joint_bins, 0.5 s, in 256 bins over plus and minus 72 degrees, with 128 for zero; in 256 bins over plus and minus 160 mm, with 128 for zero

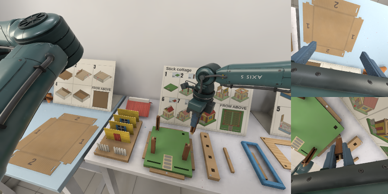R joints 113 20 -119 83 -65 74 -4, 516 -100 111, 0 -1 -100, 85 -53 1, 16. L joints 117 0 94 82 63 90 99, 390 545 227, 0 0 -100, 0 100 0, 110. Torso joints 292. Base. Camera 117 19 462, 83 18 -53, 22 -98 0

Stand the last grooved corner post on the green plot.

130 117 120 118 139 124 196 20 128 128 128 128 128 128 128 255 128 128 128 128
